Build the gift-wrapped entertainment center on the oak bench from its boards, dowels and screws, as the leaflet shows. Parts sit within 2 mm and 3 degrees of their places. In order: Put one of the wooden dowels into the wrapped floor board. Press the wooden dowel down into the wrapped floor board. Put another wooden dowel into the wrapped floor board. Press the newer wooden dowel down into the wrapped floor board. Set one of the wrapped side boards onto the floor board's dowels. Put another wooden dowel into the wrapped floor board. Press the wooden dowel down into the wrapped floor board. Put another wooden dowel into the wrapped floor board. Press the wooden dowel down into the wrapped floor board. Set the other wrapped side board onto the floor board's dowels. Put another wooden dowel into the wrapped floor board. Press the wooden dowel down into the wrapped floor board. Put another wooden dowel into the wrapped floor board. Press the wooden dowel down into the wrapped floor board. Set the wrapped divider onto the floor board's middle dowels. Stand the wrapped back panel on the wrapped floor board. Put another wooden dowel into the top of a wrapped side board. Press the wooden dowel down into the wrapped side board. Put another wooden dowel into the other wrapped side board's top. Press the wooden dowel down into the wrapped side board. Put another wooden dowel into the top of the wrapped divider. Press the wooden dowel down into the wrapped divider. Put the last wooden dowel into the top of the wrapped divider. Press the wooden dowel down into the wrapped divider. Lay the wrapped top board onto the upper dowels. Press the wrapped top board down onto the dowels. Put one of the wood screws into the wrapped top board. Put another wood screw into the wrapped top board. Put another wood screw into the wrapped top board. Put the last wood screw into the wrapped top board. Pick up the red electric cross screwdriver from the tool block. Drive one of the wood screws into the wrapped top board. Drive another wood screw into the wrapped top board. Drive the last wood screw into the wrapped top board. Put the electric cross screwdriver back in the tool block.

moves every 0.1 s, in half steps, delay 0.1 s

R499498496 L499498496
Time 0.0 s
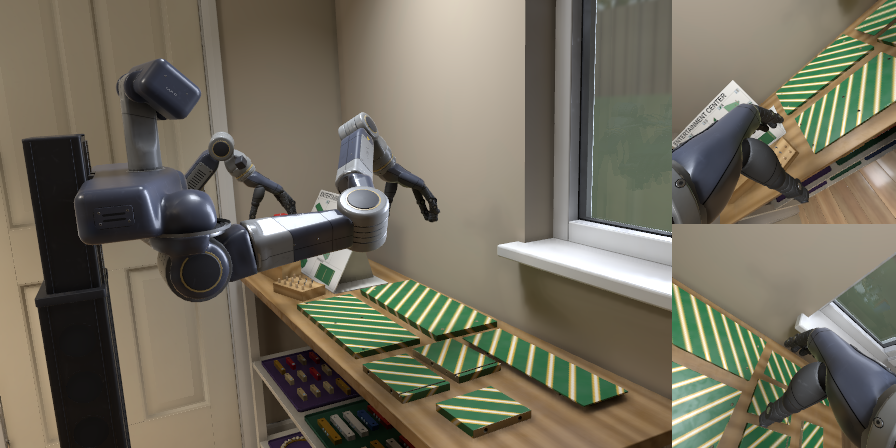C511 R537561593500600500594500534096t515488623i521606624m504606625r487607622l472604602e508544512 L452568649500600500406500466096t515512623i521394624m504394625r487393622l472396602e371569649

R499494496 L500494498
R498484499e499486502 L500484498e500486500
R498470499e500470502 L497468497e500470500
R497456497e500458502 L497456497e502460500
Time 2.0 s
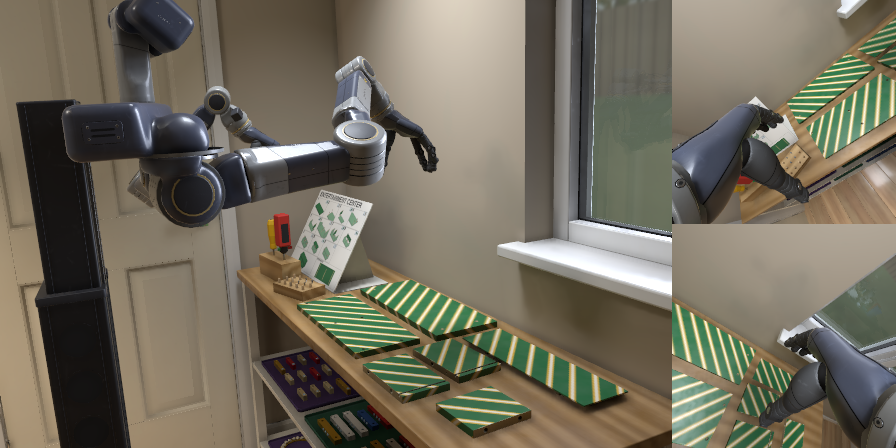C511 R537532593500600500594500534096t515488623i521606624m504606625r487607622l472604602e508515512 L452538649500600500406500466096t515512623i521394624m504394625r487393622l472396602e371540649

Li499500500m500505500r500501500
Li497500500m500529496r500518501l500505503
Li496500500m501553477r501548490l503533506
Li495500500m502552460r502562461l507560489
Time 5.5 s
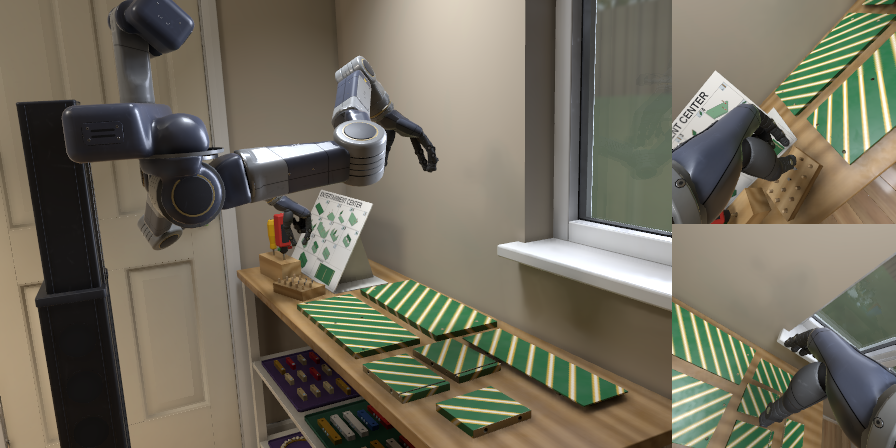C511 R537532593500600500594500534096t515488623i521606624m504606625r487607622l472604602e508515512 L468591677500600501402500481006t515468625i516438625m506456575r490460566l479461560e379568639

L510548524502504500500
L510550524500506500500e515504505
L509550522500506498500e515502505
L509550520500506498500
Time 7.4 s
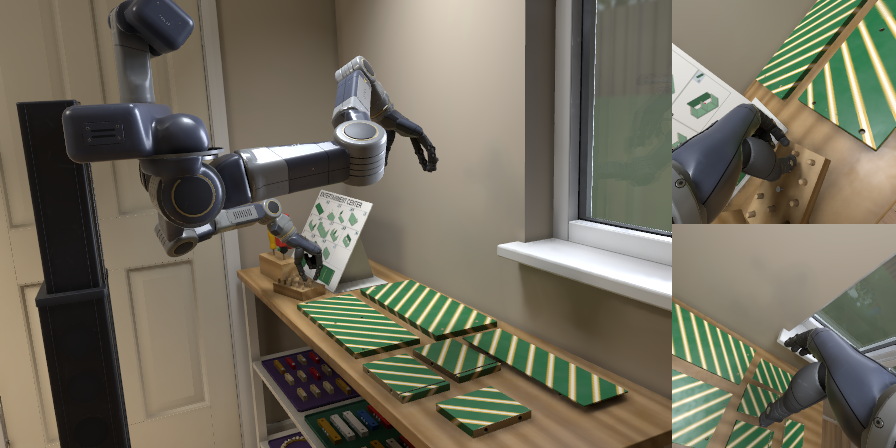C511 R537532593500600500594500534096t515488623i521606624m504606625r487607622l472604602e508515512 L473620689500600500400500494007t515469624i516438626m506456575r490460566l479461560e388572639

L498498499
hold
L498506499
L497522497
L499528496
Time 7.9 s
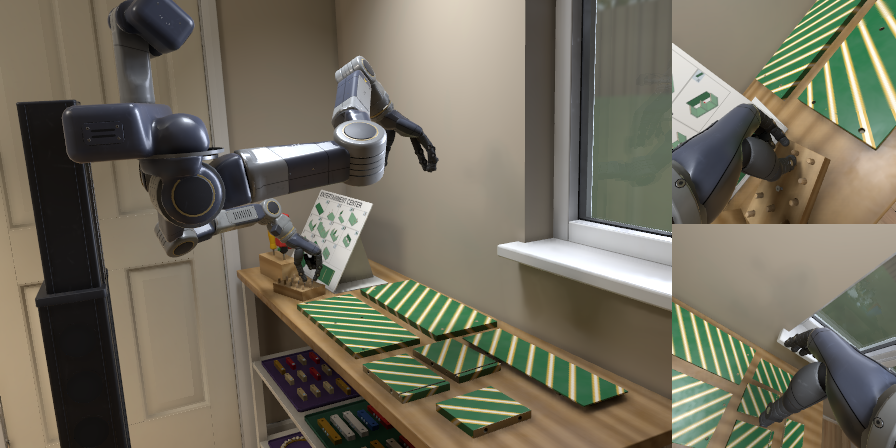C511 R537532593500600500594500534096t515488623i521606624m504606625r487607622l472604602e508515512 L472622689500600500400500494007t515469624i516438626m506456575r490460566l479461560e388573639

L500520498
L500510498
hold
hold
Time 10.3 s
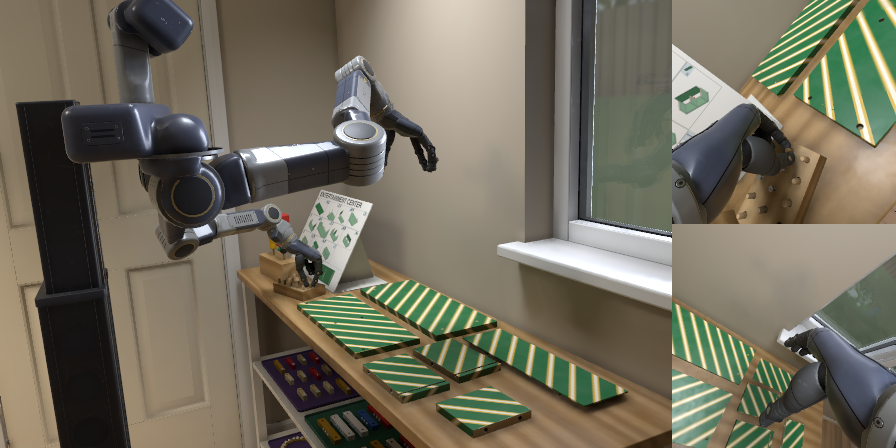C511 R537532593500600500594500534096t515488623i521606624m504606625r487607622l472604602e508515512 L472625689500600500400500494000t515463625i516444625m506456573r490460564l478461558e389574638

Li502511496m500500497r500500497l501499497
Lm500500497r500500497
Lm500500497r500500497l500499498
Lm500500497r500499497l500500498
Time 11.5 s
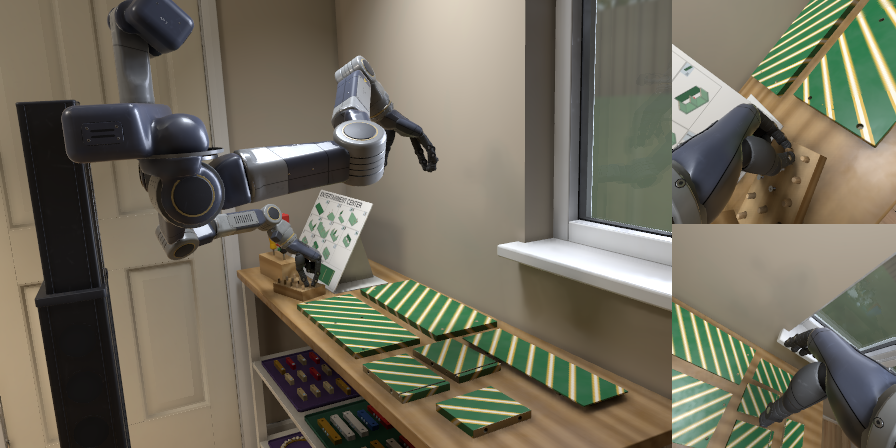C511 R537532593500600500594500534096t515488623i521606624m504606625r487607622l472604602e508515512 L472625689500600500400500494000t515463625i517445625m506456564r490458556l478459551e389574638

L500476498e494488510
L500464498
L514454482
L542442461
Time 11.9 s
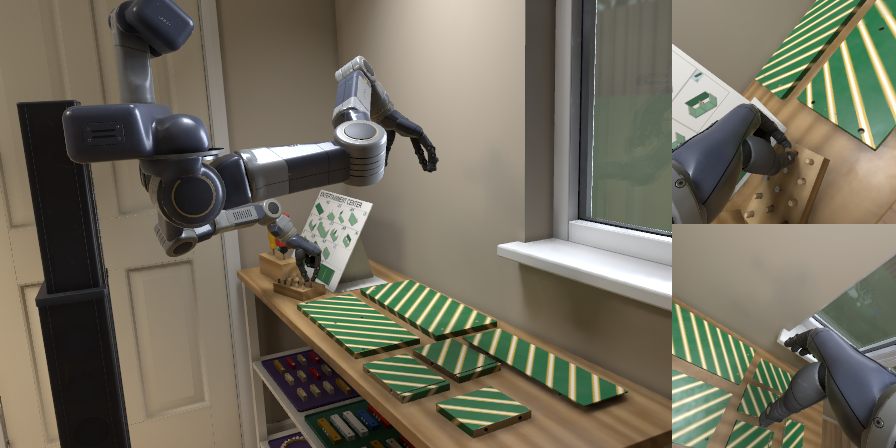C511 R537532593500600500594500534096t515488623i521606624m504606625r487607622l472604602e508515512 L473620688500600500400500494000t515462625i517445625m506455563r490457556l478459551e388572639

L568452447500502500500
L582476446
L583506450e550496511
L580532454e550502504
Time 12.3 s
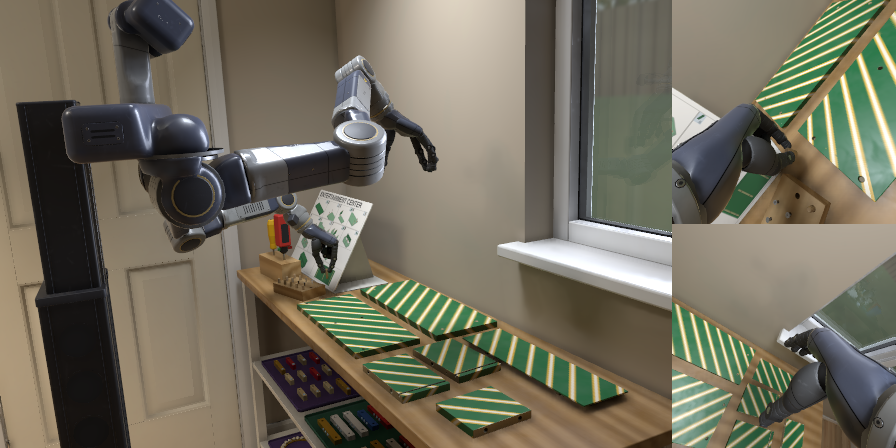C511 R537532592500600500594500534096t515488623i521606624m504606625r487607622l472604602e508515512 L488613678500600500400500495000t515462625i517445625m506455563r490457556l478459551e393571642

L554540469e541508499
L521534485
L501518496
L497506497
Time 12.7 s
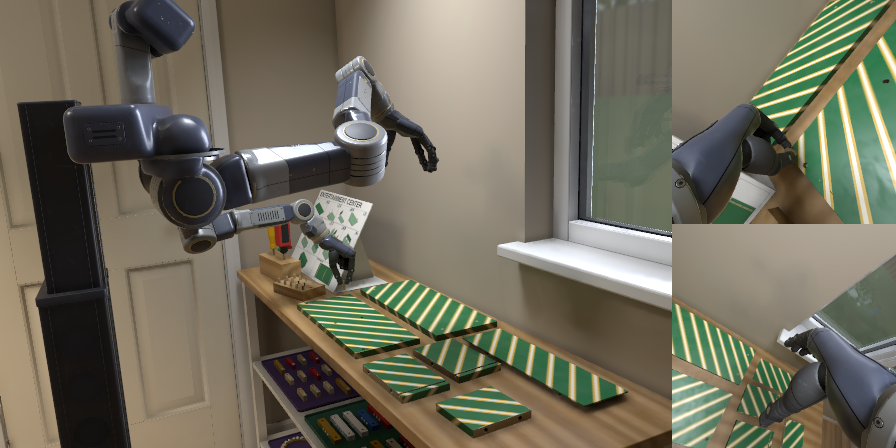C511 R537532593500600500594500534096t515488623i521606624m504606625r487607622l472604602e508515512 L498620673500600500400500495000t515462625i517445625m506455563r490457556l478459551e401572642

hold
hold
L496500499
L483504498501500498500
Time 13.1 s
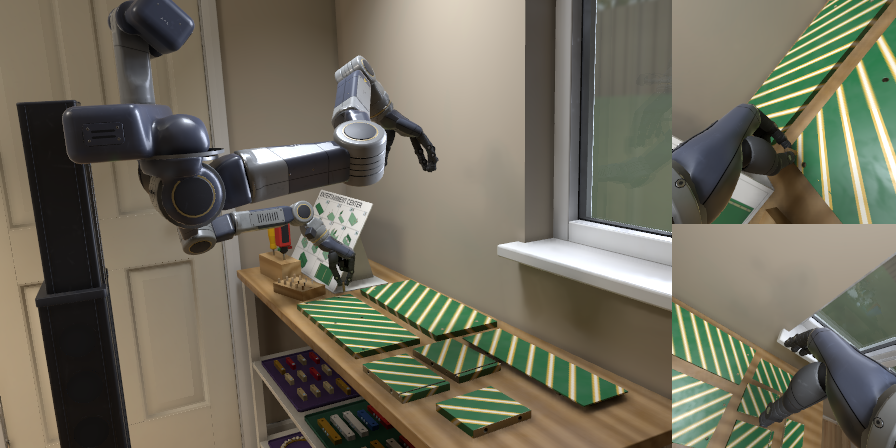C511 R537532593500600500594500534096t515488623i521606624m504606625r487607622l472604602e508515512 L498621672500600500400500495000t515462625i517445625m506455563r490457556l478459551e401572641

L470510497501500496500
L477512497
L491510496
L499508496
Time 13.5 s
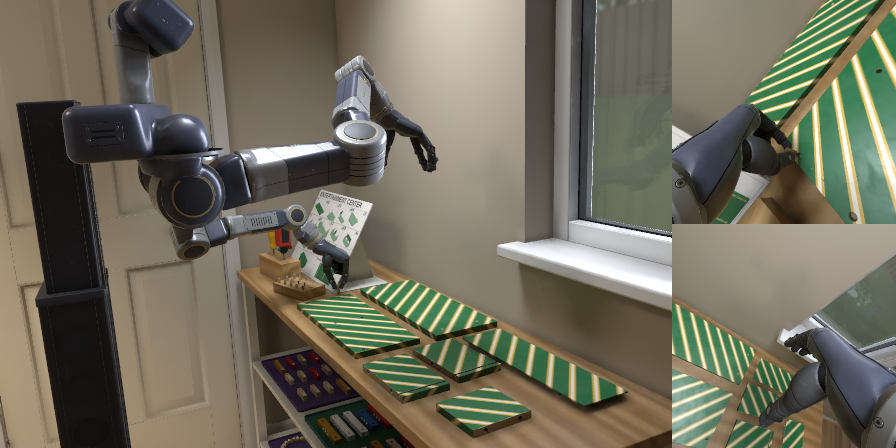C511 R536532593500600500594500534096t515488623i521606624m504606625r487607622l472604602e508515512 L494623672502600500400502494000t515462625i517445625m506455563r490457556l478459551e397575639

L500508498
L500504498
L500502498
hold
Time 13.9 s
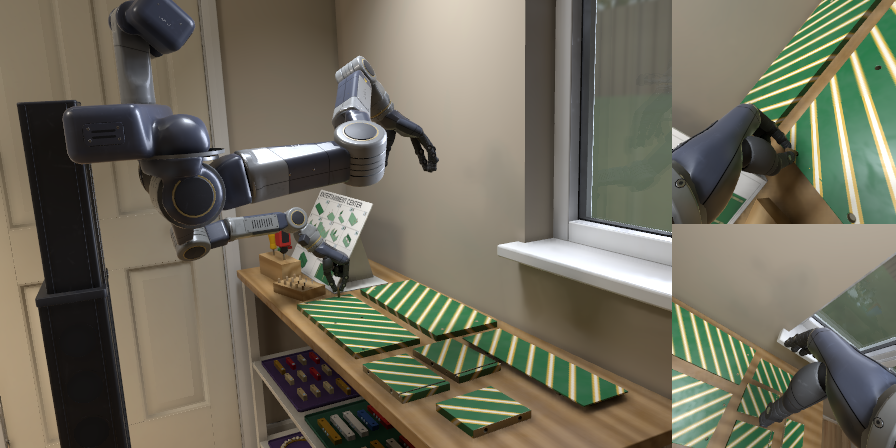C511 R537532593500600500594500534096t515488623i521606624m504606625r487607622l472604602e508515512 L494625672502600500400502495000t515462625i517445625m506455563r490457556l478459551e397576638

L500502498
L499502496t503487496
L499502496
hold
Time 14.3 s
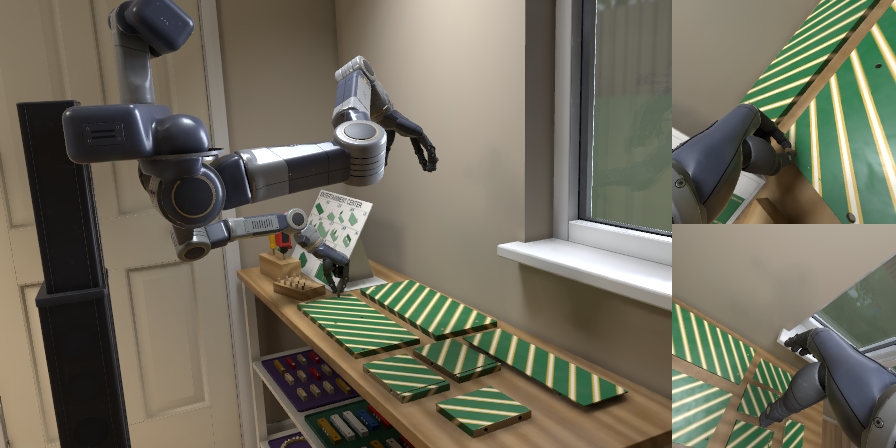C511 R537532593500600500594500534096t515488623i521606624m504606625r487607622l472604602e508515512 L494626672502600500400502494000t515462625i517445625m506455563r490457556l478459551e398576638

hold
Lt502491497i501508497
Lt501497499i500503499
Lt500501500i500499500
Lt500502500i500498500
L498500499t500503500i500497500
Lt501504500i500496500
Lt500505500i499495500m500502503r500502504l500500503
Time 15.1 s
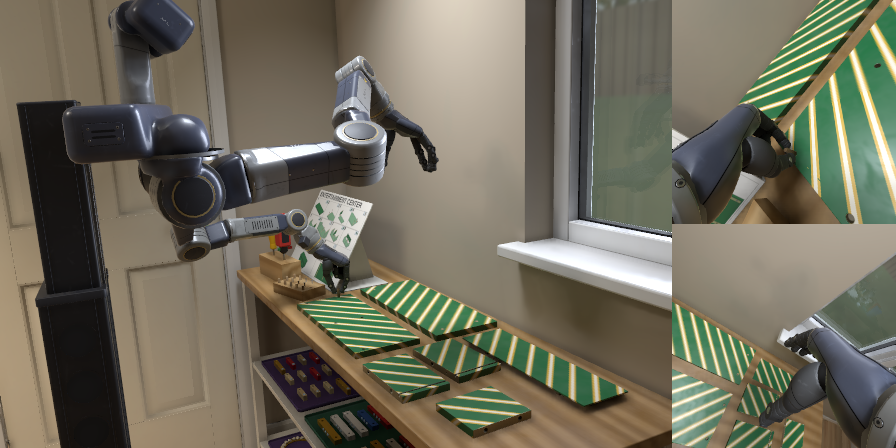C511 R537532593500600500594500534096t515488623i521606624m504606625r487607622l472604602e508515512 L494626672502600500400502495002t515466625i516442625m506455563r490457556l478459551e398576638

Lt500503499m500501504l500501503
Lm500500506r500502507l501502506
Lm500500504r500500504l501501503
Lm500502505r500500504l500500503
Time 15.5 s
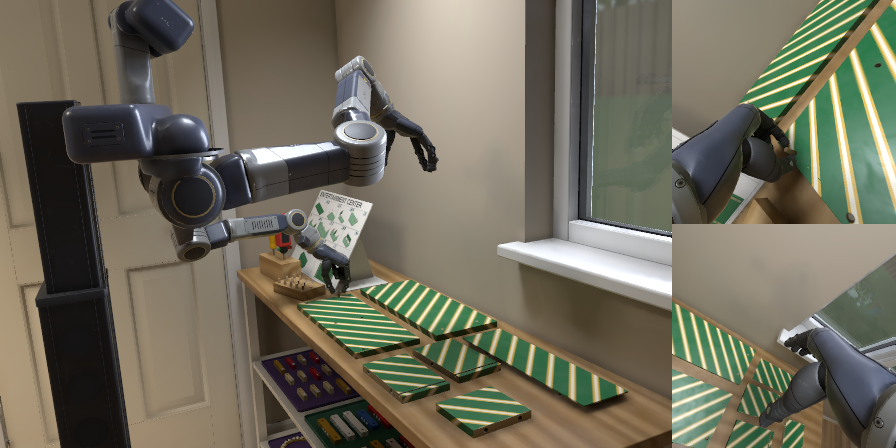C511 R537532593500600500594500534096t515488623i521606624m504606625r487607622l472604602e508515512 L494626672502600500400502495008t515469624i516438625m506456568r490459562l478460556e398576638

Lm500501504l500500502
Lm500501503r500500502
Lm500500502r500500502
Lm500499502l501500501
L500496498r500501501
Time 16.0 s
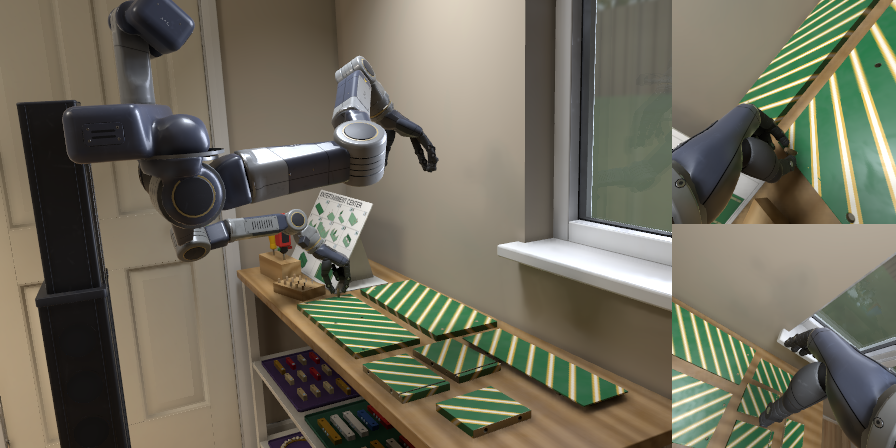C511 R537532593500600500594500534096t515488623i521606624m504606625r487607622l472604602e508515512 L494626672502600500400502495007t515469624i516437625m507458573r490459565l478460558e398576638

L500482498
L501470498500500502500
L514474497l500501501
L524486498499498502500
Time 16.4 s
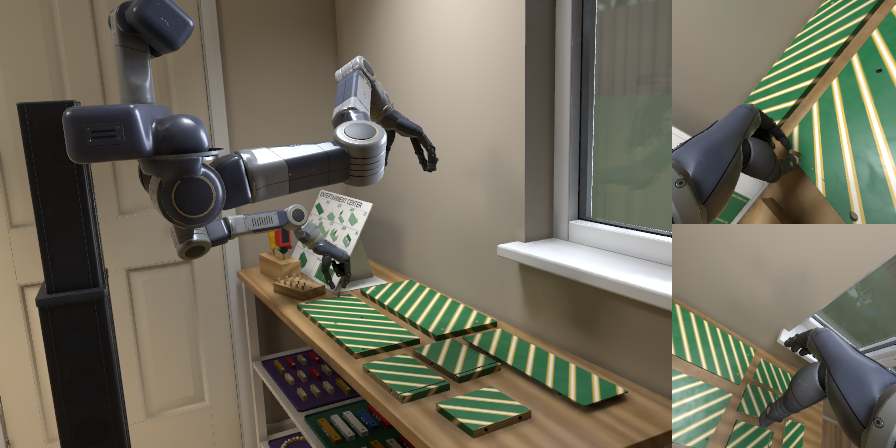C511 R537532593500600500594500534096t515488623i521606624m504606625r487607622l472604602e508515512 L494622673501600501400501495007t515469624i515437625m507456574r490460566l479460559e398575639

L518496500
L506504499
L497510497
L497514497e502498500
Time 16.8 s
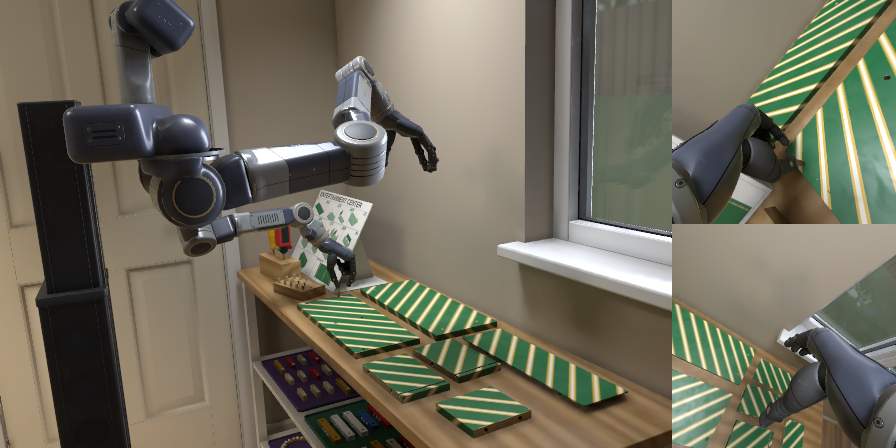C511 R537532593500600500594500534096t515488623i521606624m504606625r487607622l472604602e508515512 L498623673500600500400500494007t515469624i515437625m507456574r490460566l478461560e401573640

L497516497
L498520499
L500524498
L500524498t501500501
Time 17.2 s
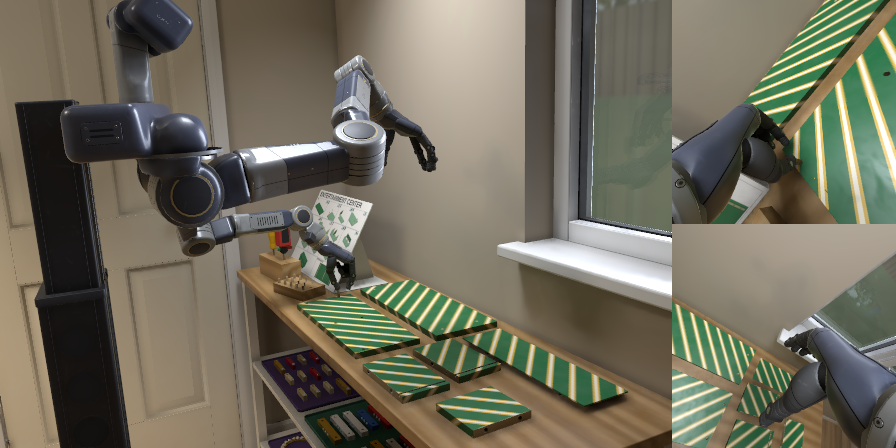C511 R536532592500600500594500534096t515488623i521606624m504606625r487607622l472604602e508515512 L497624673500600500400500493007t515468623i515437625m507456574r490460566l478461560e401573640

L499524496t500500501
L499524496t500500502
hold
hold
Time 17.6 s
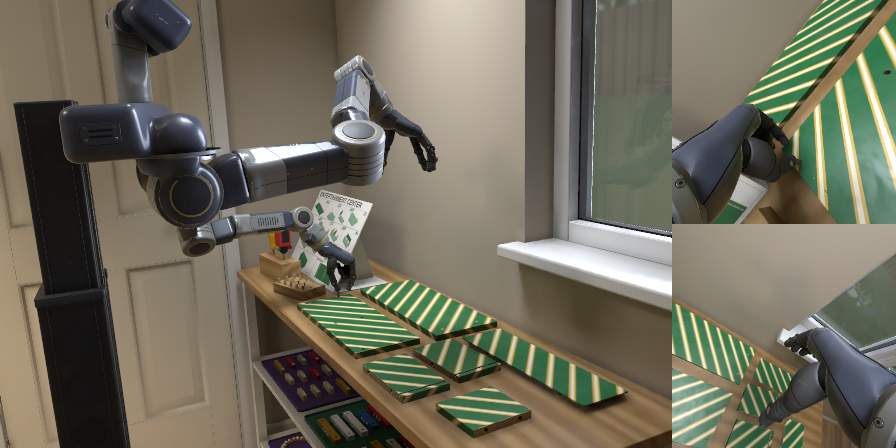C511 R536532592500600500594500534096t515488623i521606624m504606625r487607622l472604602e508515513 L497625673500600500400500493007t515469624i515437625m507456574r490460566l478461560e402574640

hold
hold
L497506497
L497490497
R500498500 L500476498
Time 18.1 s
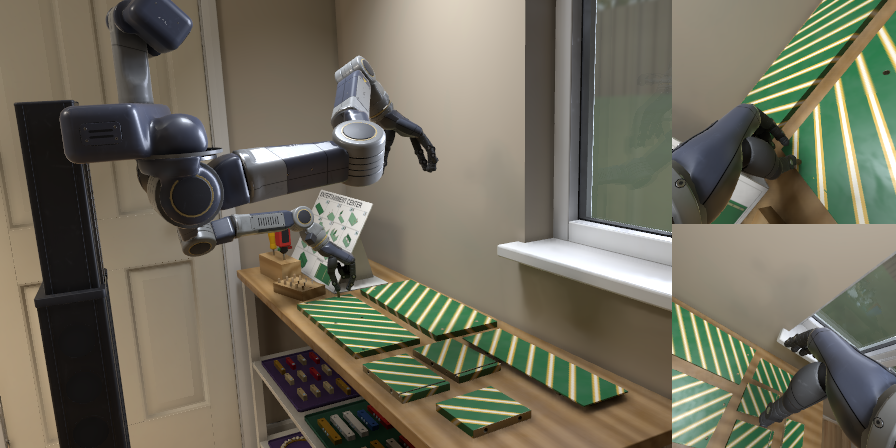C511 R537532592500600500594500534096t515488623i521606624m504606625r487607622l472604602e508515513 L497625672499600500400499494006t515468625i515437625m507456574r490460566l478461560e402573640

L491464498501502498500t501501499
L454466505502506500500t500500499
L415474516502510501500e444498497
L401478526500512500500e439496494
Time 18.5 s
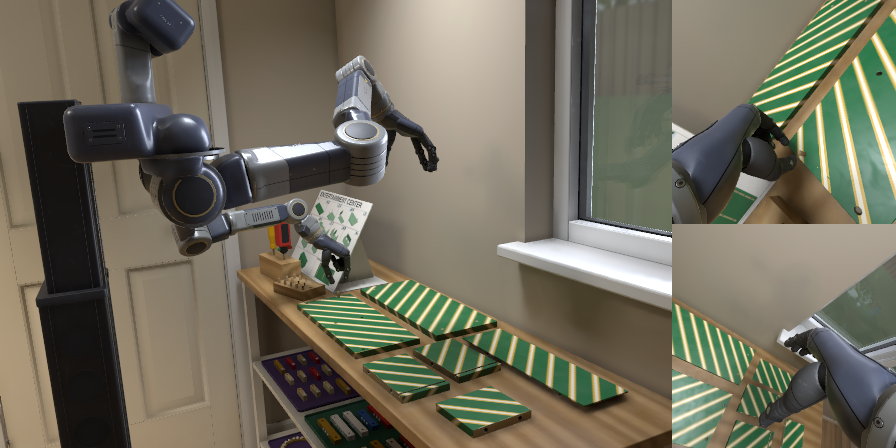C511 R537532592500600500594500534096t515488623i521606624m504606625r487607622l472604602e508515512 L491619674500600501400500497007t515469625i515437625m507456574r490460566l478461560e398573640

L403480533500514500500e449492494
L410498538498516500500e464492496
L424516536498518500500e479494499
L456522521498512500500e494498499
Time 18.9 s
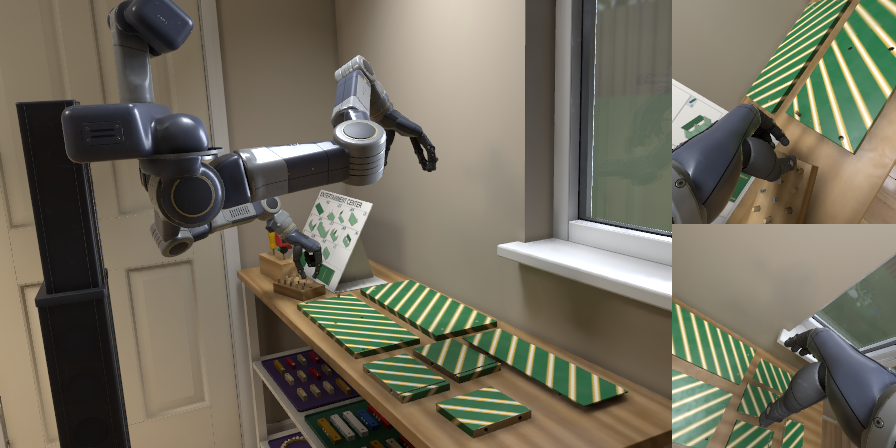C511 R537532593500600500594500534096t515488623i521606624m504606625r487607622l472604602e508515512 L471617682500600500400500508007t515469624i515437625m507456574r490460566l478461560e386572638

L485518506
hold
hold
hold
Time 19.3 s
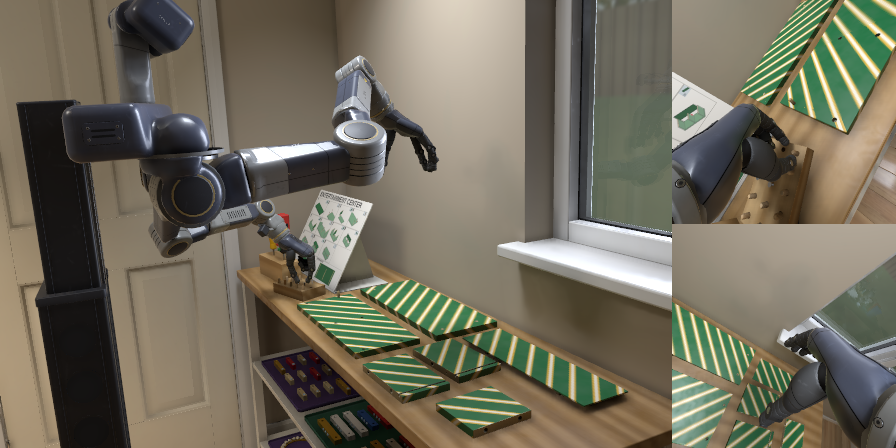C511 R537532593500600500594500534096t515488623i521606624m504606625r487607622l472604602e508515512 L467621684500600500401500511007t515469624i515437625m507456574r490460566l478461560e385572638

hold
L497512497
L497526497502500500500
L499524496
L499514496
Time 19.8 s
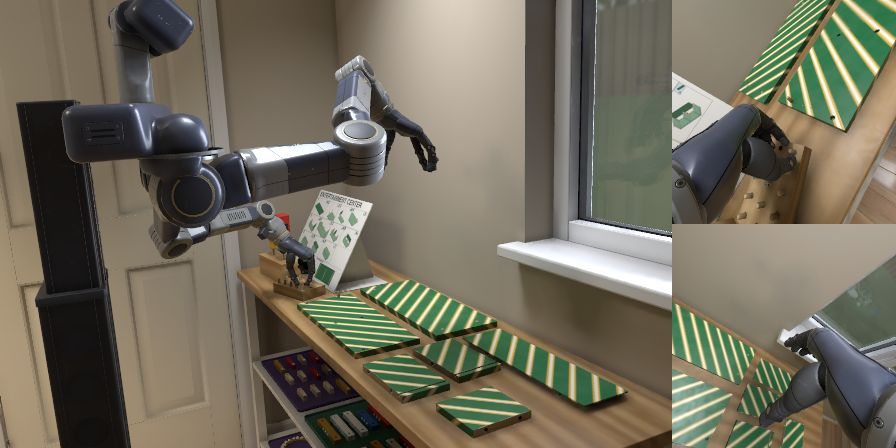C511 R537532593500600500594500534096t515488623i521606624m504606625r487607622l472604602e508515512 L467623684500600500401500511007t515469624i515437625m507456574r490460566l478461560e385573637

L498506499
hold
hold
hold
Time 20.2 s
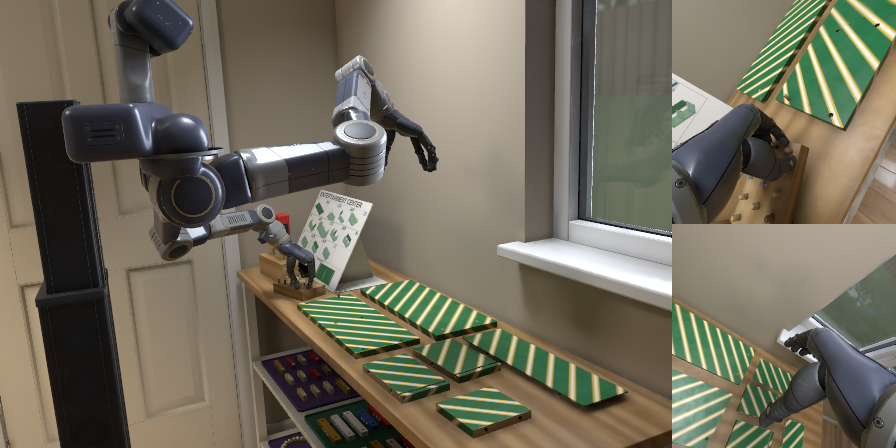C511 R537532592500600500594500534096t515488623i521606624m504606625r487607622l472604602e508515512 L467625683500600500401500511007t515469624i515437625m507456574r490460566l478461560e385574636

L498500499500500500500
hold
Lt500495500i500505500
hold
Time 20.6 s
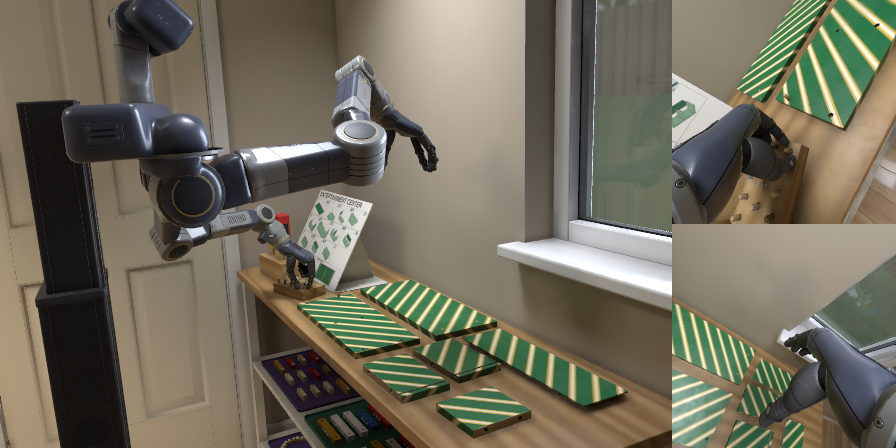C511 R537532593500600500594500534096t515488623i521606624m504606625r487607622l472604602e508515512 L467625684500600500401500511007t515468624i515437625m507456574r490460566l478461560e385574636

Lt500495500i501505500
Lt500495500i501506500
Lt500495500i501506500
Lt500495500i501507500
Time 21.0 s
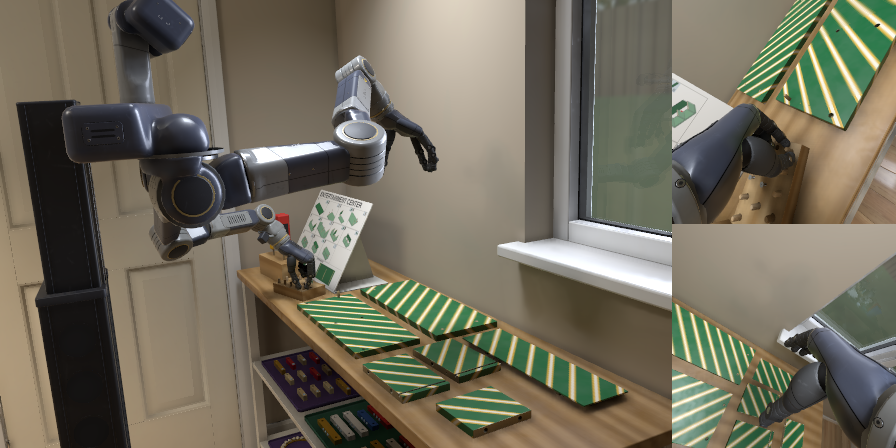C511 R537532593500600500594500534096t515488623i521606624m504606625r487607622l472604602e508515512 L467625684500600500401500511000t515463625i516441626m507456574r490460566l478461560e385574636

Lt500497499i501506498l500500499
Lt501492497i502510496m500500498r500500498l501499498
Lt501488495i502513494m500500497r500500497l501500497
Li502512495m500500497l501499497
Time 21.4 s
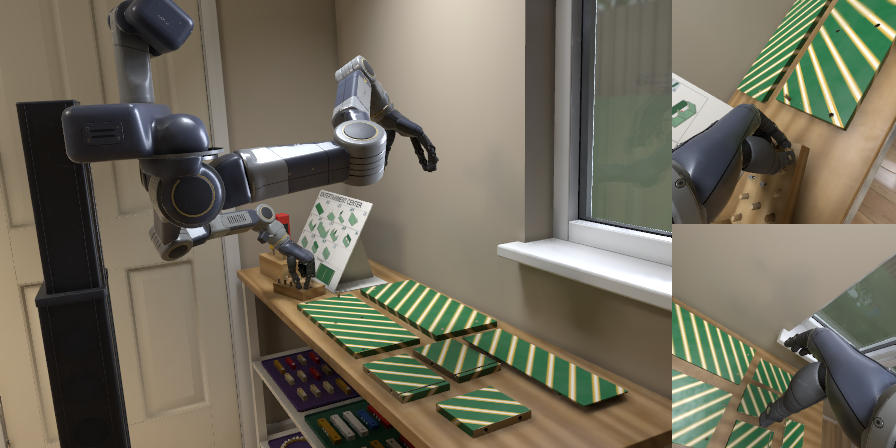C511 R537532593500600500594500534096t515488623i521606624m504606625r487607622l472604602e508515512 L467625684500600500401500511000t515462625i516443626m507456574r490460565l478461559e385574636

Lt501488496i502513496m500500497r500500497
Lm500500497r500500497l501499498
Lm500500497l500500498
Lt502488496m500500497r500500497l500500498
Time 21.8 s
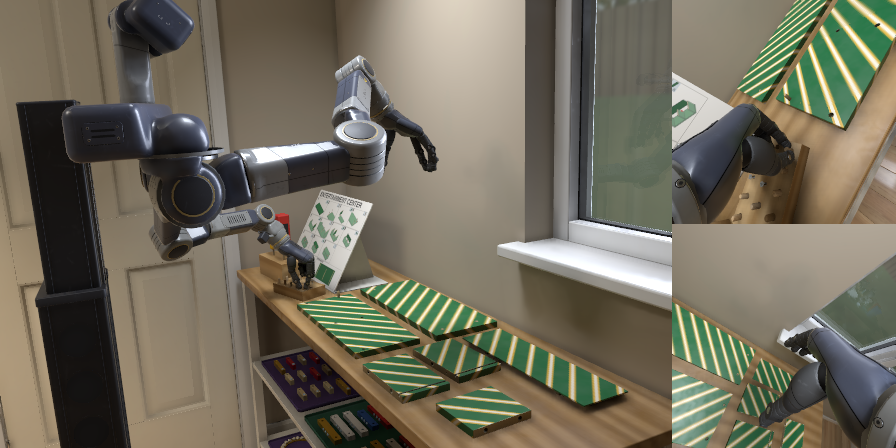C511 R537532593500600500594500534096t515488623i521606624m504606625r487607622l472604602e508515512 L467625684500600500401500511000t515461624i517444626m507456570r490460562l479460556e385574636

L499502496
Lm500500497r500499497l500499498
hold
L499496496m500500497r500499498l500499498
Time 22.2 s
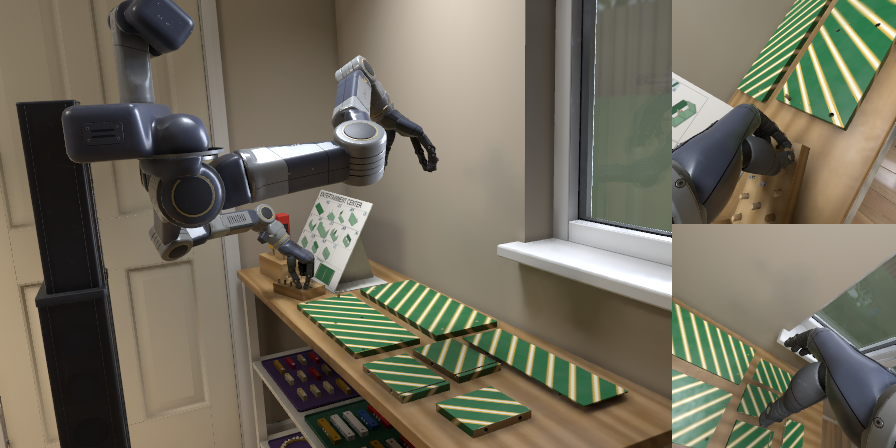C511 R537532593500600500594500534096t515488623i521606624m504606625r487607622l472604602e508515512 L467625684500600500401500511000t515462624i517444626m507456566r490460559l479460553e385574636

L499490496
L500476498
L498464499t502491498i501509497m500499499r500499499l500499499
L502458481502500501500t502494499i500506498m500499500r500498500l501500500
